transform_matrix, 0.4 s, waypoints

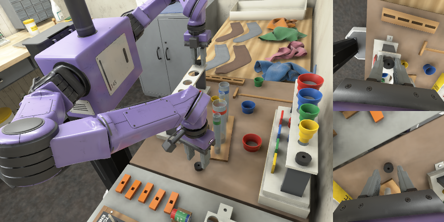R 453 -205 48, 0 0 -100, -92 39 0, 42. L 375 202 153, 0 0 -100, 99 -14 0, 27. Base. Camera 579 -599 583, -35 70 -63, 93 32 -16
right matrix: -0.388 -0.922 -0.003 0.453 -0.922 0.388 0.004 -0.205 -0.003 0.004 -1.000 0.048; gripper: 0.042
left matrix: 0.139 0.990 -0.003 0.375 0.990 -0.139 0.001 0.202 0.001 -0.003 -1.000 0.153; gripper: 0.027
base: 0.000 0.000 0.000

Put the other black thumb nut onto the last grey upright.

right matrix: -0.387 -0.922 0.004 0.453 -0.922 0.387 -0.001 -0.205 0.000 -0.004 -1.000 0.016
left matrix: 0.138 0.990 -0.003 0.375 0.990 -0.138 0.001 0.202 0.001 -0.003 -1.000 0.153; gripper: 0.021
